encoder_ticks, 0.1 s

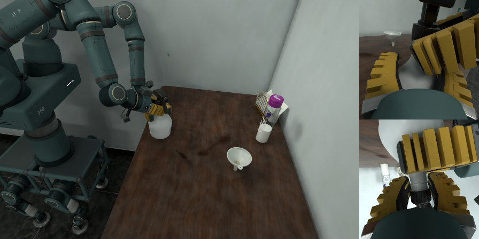R joints -44 70 -56 114 137 63 -140, 619 -36 137, 65 54 -53, -63 77 1, 30. L joints 15 73 15 102 122 63 -17, 622 -35 101, 66 -75 5, -75 -67 0, 58. Torso joints 116. Camera 774 -708 642, -8 77 -64, 99 14 4
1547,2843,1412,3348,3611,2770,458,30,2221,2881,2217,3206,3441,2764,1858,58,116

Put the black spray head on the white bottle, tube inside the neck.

1552,2849,1415,3344,3614,2772,456,0,2221,2890,2214,3199,3440,2760,1861,48,116
